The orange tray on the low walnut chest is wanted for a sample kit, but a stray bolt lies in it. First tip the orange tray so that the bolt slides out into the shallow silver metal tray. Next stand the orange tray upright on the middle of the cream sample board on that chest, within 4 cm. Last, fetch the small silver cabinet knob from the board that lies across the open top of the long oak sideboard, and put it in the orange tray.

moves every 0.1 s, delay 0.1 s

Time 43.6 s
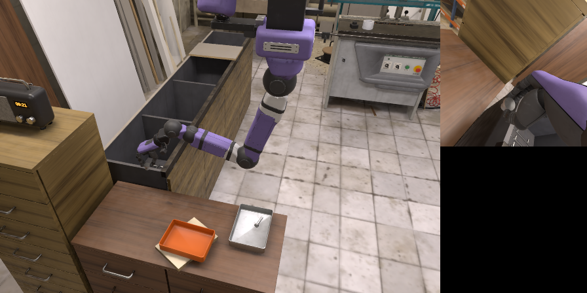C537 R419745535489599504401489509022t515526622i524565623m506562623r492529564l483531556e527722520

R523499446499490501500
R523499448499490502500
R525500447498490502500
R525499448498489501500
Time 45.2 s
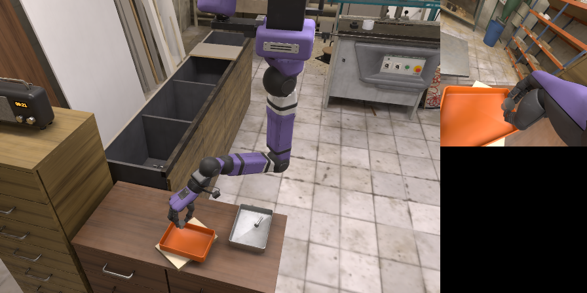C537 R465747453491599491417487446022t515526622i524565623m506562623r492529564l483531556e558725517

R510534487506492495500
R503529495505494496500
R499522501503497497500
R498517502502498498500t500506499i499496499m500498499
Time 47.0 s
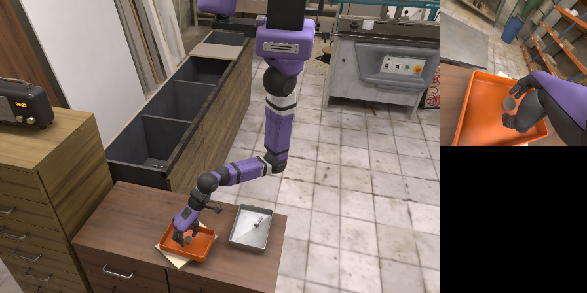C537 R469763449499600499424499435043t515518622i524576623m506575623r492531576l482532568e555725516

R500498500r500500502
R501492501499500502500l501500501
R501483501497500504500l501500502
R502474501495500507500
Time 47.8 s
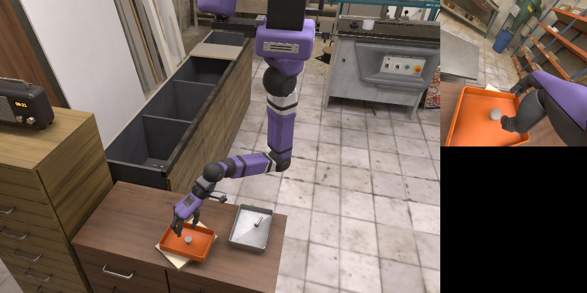C537 R468746449485598489425481437059t515511622i523585623m506584623r492532579l482532571e560725518

R498465497494500507500
R498473498495500505500
R500481499497500504500i500501500
R499490499
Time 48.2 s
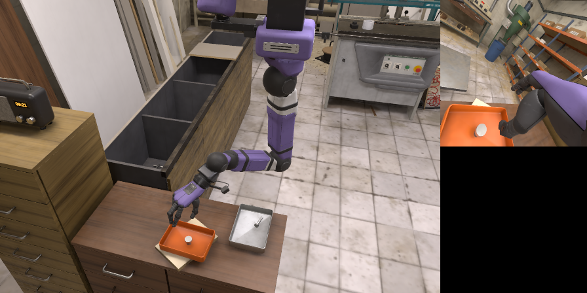C537 R467733448476595482427470439070t515505622i524589623m506590623r492532579l482532571e560725518

hold
hold
hold
hold
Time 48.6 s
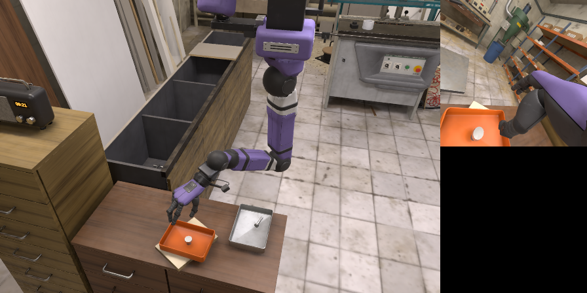C537 R467731447475595481427468439070t515505622i524590623m506590623r492532579l482532571e560725518

hold
hold
hold
hold
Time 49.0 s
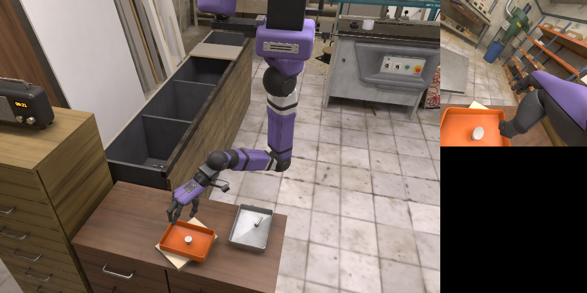C537 R467731447475595481427469439070t515505622i524590623m506590623r492532579l482532571e560725518

done
